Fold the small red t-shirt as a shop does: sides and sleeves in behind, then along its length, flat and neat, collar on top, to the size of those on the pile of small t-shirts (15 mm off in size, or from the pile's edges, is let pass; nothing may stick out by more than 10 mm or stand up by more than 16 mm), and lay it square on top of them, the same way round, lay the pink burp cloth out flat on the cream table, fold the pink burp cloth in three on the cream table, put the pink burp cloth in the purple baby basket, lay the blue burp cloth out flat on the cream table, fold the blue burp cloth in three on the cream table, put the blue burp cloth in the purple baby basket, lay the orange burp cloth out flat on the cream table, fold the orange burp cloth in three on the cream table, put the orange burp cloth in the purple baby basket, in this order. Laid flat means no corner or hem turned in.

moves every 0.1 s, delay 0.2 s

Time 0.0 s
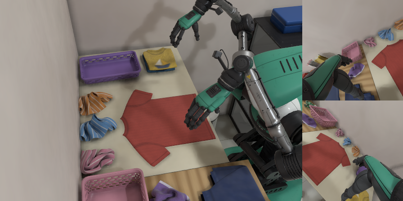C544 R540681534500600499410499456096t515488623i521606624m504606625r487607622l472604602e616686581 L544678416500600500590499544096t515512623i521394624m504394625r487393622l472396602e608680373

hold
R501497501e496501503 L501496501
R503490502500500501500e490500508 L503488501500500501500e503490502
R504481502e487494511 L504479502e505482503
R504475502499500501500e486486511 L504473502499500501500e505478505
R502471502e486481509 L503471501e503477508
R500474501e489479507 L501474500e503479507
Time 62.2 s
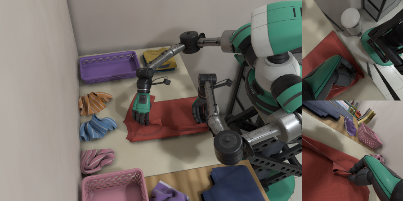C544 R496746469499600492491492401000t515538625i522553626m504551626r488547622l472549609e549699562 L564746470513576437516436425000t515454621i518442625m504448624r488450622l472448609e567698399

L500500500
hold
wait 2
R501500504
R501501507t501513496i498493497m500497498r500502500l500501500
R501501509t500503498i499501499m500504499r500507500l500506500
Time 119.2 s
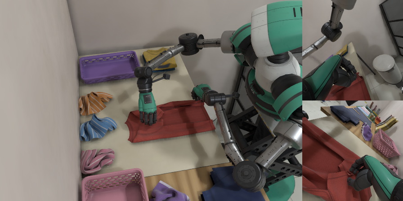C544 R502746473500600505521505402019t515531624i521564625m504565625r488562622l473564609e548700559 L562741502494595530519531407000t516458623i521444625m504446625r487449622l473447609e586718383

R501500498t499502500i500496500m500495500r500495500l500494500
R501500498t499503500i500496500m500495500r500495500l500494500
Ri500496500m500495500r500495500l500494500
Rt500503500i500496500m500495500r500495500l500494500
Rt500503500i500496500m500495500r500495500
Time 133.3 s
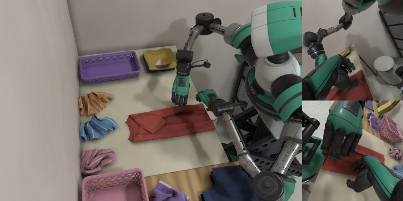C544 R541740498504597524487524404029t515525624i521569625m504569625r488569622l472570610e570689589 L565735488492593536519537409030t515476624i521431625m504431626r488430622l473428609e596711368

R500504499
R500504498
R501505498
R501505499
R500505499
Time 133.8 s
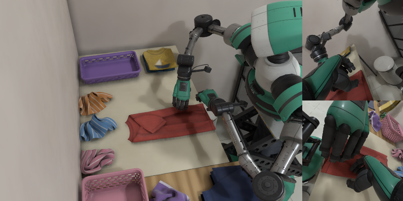C544 R542744496504597524487524404029t515525624i521569625m504569625r488569622l472570610e569691588 L565735488492593536519537409030t515476624i521431625m504431626r488430622l473428609e596711368

R500504499
hold
hold
R501495500
R501491500500501500500
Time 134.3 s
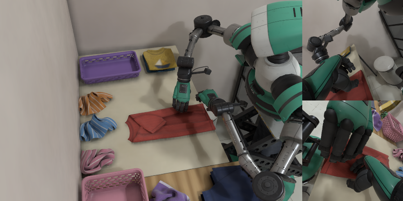C544 R542746496504597524487524404029t515525624i521569625m504569625r488569622l472570610e568692588 L565735488492593536519537409030t515476624i521431625m504431626r488430622l473428609e596711368

R500488500499503500500
R500486501498506501500
R501485504497509501500
R501486507496510501500
R502486508496510502500
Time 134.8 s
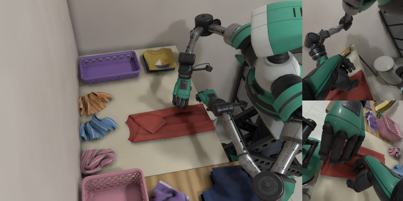C544 R542740496505598521480522404029t515525624i521569625m504569625r488569622l472570610e569690589 L565735488492593536519537409030t515476624i521431625m504431626r488430622l473428609e596711368

R503487509497510501500
R503489509497509501500
R502492509497507501500
R502495506
R501498502500502500500
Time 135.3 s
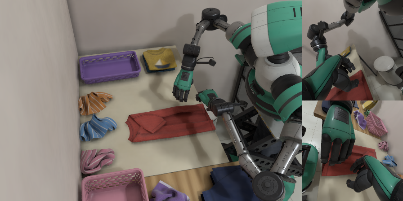C544 R543734500506599514463515408029t515525624i521569625m504569625r488569622l472570610e578685595 L565735488492593536519537409030t515476624i521431625m504431626r488430622l473428609e596711368

hold
R500500499500500500500
R500500500
R499500500 L500499500
R497499500 L498499500 B498500500
R495499499 L495500499 B495500500
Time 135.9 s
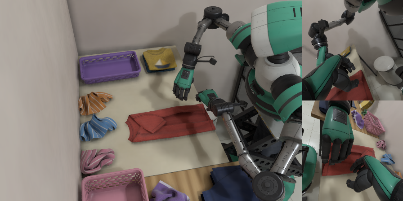C544 R544733501506599513461514409029t515525624i521569625m504569625r488569622l472570610e580684596 L565735488492593536519537409030t515476624i521431625m504431626r488430622l473428609e596711368

R494499499 L494500499 B493500500
R493499499 L493499499 B492500500
R490500498 L490499498 B490500500
R488500498 L488500497e496494499 B488500500
R488499498 L487500497 B487500500
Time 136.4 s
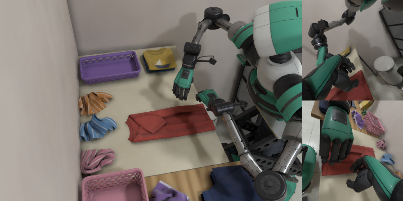C544 R543733501506599513461514409029t515525624i521569625m504569625r488569622l472570610e581684596 L565735488492593536519537409030t515476624i521431625m504431626r488430622l473428609e598710369

R487499497 L487500498 B486500500
R486500497 L485499498 B485500500
R485500497 L485499497 B485500500
R485499497 L484499497 B484500500
R484500497e490500493 L484500497 B483500500
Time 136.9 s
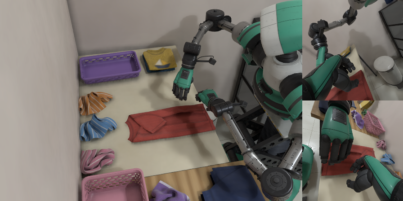C544 R543733501506599513461514409029t515525624i521569625m504569625r488569622l472570610e583687594 L565735488492593536519537409030t515476624i521431625m504431626r488430622l473428609e602708371

R484500497 L484500497 B483500500
R484499497 L485499497 B484500500
R484500497 L484500497 B484500500
R485499497 L484500497 B485500500
R487499498 L486500497 B485500500
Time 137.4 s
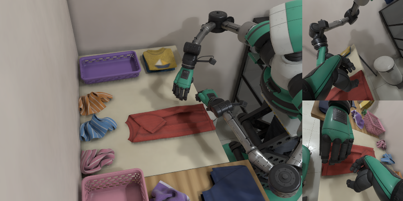C544 R543733501506599513461514409029t515525624i521569625m504569625r488569622l472570610e587688592 L565735488492593536519537409030t515476624i521431625m504431626r488430622l473428609e609708374

R487499498500500500500 L488499497 B486500500
R488500498 L489499497 B488500500
R490500498 L489499498 B490500500
R491501498 L490501498 B491500500
R493500498 L492500499 B492500500
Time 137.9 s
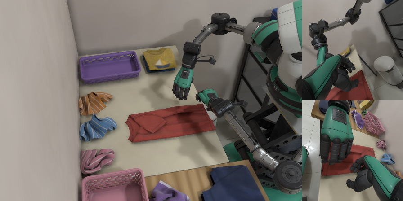C544 R543733501506599513461515409029t515525624i521569625m504569625r488569622l472570610e590689590 L565735488492593536519537409030t515476624i521431625m504431626r488430622l473428609e614708377

R495499499 L495499499 B494500500
R496499500 L497499500 B496500500
hold
L499501500
hold
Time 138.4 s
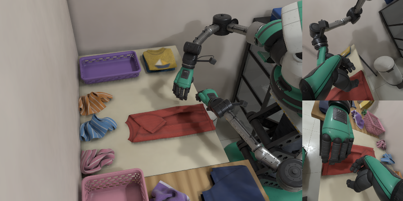C544 R543733501506599513461515409029t515525624i521569625m504569625r488569622l472570610e592690589 L565735488492593536519537409030t515476624i521431625m504431626r488430622l473428609e617708379

hold
hold
R503500499500502500500 L501500495499496499500
R504500499499503501500r500501500l500501500 L501500490498493499500
R506500499499504501500 L501499487498491499500
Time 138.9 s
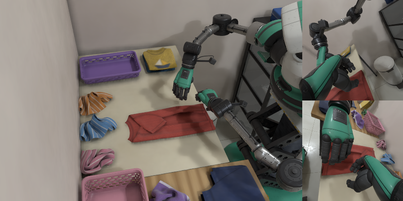C544 R543733501506599513461514409029t515525624i521569625m504569625r488569622l472570610e592690589 L565735488492593536519537409030t515476624i521431625m504431626r488430622l473428609e617708379

R506500499499504501500i500501500 L501499487497491498500
R506500498499504501500 L501499487497490498500
R506501498499505501500t500499500m500501500l500501500 L501499487497490498500i500499500m500499500r500499500l500499500
R506501498499505501500 L501500487497489498500
R507501498498505501500r500501500 L501500487496488498500t500501500
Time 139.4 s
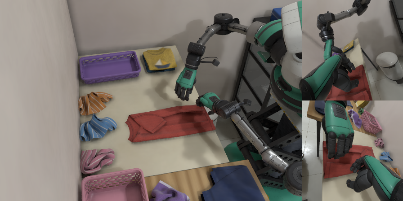C544 R546733500505599511454512412029t515525624i521569625m504569625r488570622l472571610e594690591 L565736481489595530536532412030t515476624i521431625m504431626r488430622l473428609e621705374

R507502498498505501500 L501500487496487498500
R508502498498506501500t500499500i500501500m500501500r500501500l500501500 L501500488496487498500m500499500l500499500
R507503498499506501500 L501501488496487497500
R507503497499506501500i500501500m500501500r500501500l500501500 L500500489496486497500i500499500r500499500
R507503497498506501500 L500501491496486497500
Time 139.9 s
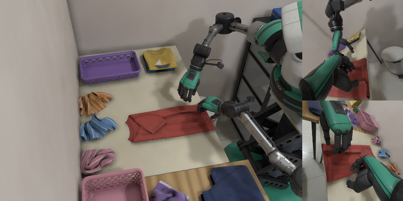C544 R550734499504600507445508417031t515524624i521570625m504570625r487571622l472572610e596690593 L566736474487597521556525421032t514477624i521430626m504429626r488429622l473427610e625704370

R507503498498506501500t500499500i500501500m500501500l500501500 L500501492496486498500t501501500
R507504498499506501500 L500501494495487498500
R507505497499506501500 L499501495495487498500
R507506497499505501500 L499502497496487497500e491500506
R506507498498504501500 L499504497497488496500
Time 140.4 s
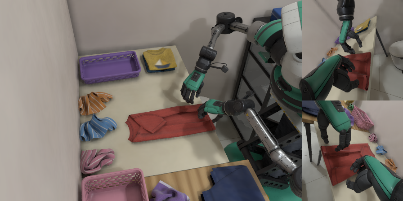C544 R553736497503600504436505423033t514523624i521571625m504571625r487572622l472574610e598690594 L566736469488599511576516437034t515478624i521429626m504429626r488428622l472427609e625705371

R505508498499503501500 L499506498498489496500
R505508498499503501500 L499508498498489496500
R505508497499503502500 L499510499497490497500
R504508498499503502500 L499511499497491497500
R504508498499503501500 L499510500498492497500
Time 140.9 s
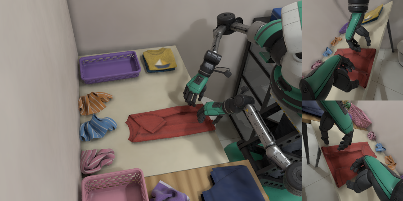C544 R556740496502600501431502428034t514523624i521571625m504571625r487572622l472574610e599691595 L565740467493600504589508454034t515478624i521429626m504429626r488428622l472427609e621706374

R504508498499502501500 L499509499499492497500
R503505499 L499506500499495498500
R501501500500501500500 L500502500
hold
hold
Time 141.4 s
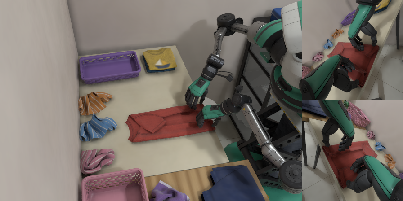C544 R558744495500600500428500430034t514523624i521571625m504571625r487572622l472574610e600693595 L565744467498600501594502465034t515478624i521429626m504429626r488428622l472427609e618709378

R500502500 L500502500
R500504501 L500504500
R501506501 L500506500
R501506500 L501506500
R501506500 L501506500
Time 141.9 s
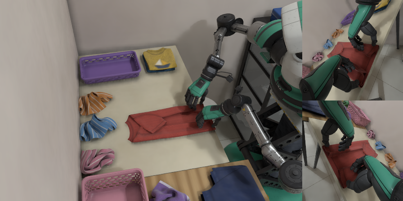C544 R558745495500600500428500431034t514523624i521571625m504571625r487572622l472574610e600693595 L565745467498600501594503465034t515478624i521429626m504429626r488428622l472427609e619709378

R501505500 L501505500
L500503500
hold
hold
R500501500m500500501 L500501500t499500500
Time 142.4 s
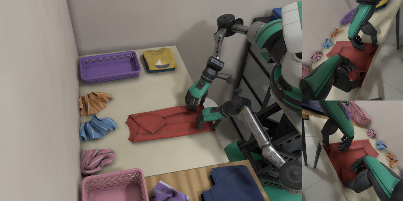C544 R558747495500600500428500431034t514523624i521571625m504571625r487572622l472574610e600694595 L565748467498600501594503465034t515478624i521429626m504429626r488428622l472427609e619710378

hold
R500501500 L500501500
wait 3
R500502500m499501500 L500501500t500501500m500499499
R500503500 L500502500
hold
Rm500502501
Rt501500500 Lm500500501
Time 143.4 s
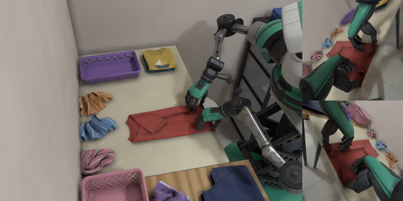C544 R558748495500600500428499431033t514522624i521571625m504571625r487572622l472574610e600694595 L565748467497600501594503465034t515477624i521429625m504429625r488428622l472427609e620711378

Ri501501500
hold
Li499500500
Rm500502501 L500502500
L500503500
Ri500502500
Rm500503501
Rt500499501 Li501500500
Ri500501501
hold
Lm499499500
Rt500502500i500498500m500499501r500498500l500498500 Lt500498500i500502500m500502500r500502500l500502500
Rt500506499m500499500r500494500l500494500 L499503500t500495499i500503499r500506500l500506500
R499502499t501511498i500495499m500498500 L498503500t501488497i500507498m500503499
R498503498t501517496i500491498m500496499r500495500l501495500 L498503501t502481495i499510497m500505498r500505500
Rt502518495i499490498m500495499 L498502501t502484496m500504499l500502500
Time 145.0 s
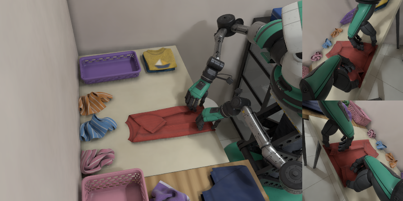C544 R558748495499600499428499431031t515524625i521570626m504570625r487569622l472571610e600694595 L565748467497600501594503465031t515476624i521430625m504430625r488431622l472429610e619711378

R499502499t501515495i499491498m500496499r500498500l500498500 L498501501t501490497i500506499m500503499r500502500l500502500
R499501499m500496500r500498500l500497500 L498501501t500495499i500504500m500503500r500502500l500503500
R499501498t500505498i500495499r500497500 L498501501t500496499i500504500m500503500r500503500l500503500
R498501498t500505499m500497500l500497500 L497501501i500504499m500503500
Ri500495499m500497500r500498500 L497501501t500495499i500505499m500503500r500503500l500503500
